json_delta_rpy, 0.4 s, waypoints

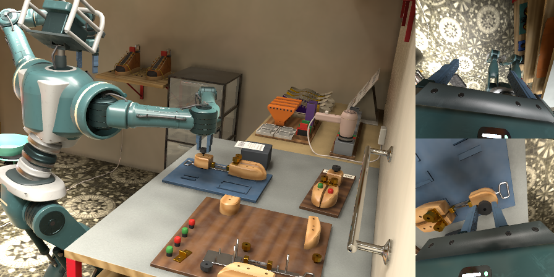R 481 -250 92, 1 0 -100, -34 94 0, 31. L 301 288 316, 0 0 -100, 0 -100 0, 110. Base. Camera -756 -1481 728, 68 66 -32, 72 -69 7

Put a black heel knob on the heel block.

{"right": {"position": {"x": 0.0, "y": 0.0, "z": -6.0}, "rotation": {"roll": 0.1, "pitch": 0.4, "yaw": -0.1}, "grip": 0.23}, "left": {"position": {"x": 0.1, "y": 0.0, "z": 0.0}}}
